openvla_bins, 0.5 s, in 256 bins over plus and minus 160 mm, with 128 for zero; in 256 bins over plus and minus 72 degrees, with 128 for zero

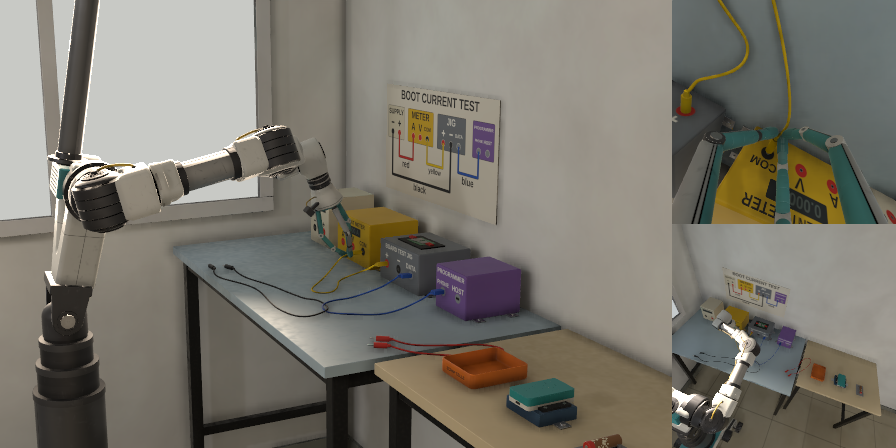R 30 75 2572, 34 87 36, -43 -20 88, 3, tips 0 -16 199, 5 0 201, -3 -1 200. Base. Camera 695, 0 -97 -22

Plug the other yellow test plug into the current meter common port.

133 126 131 128 128 128 28 128 133 126 121 125 124 134 125 124 128 128 128
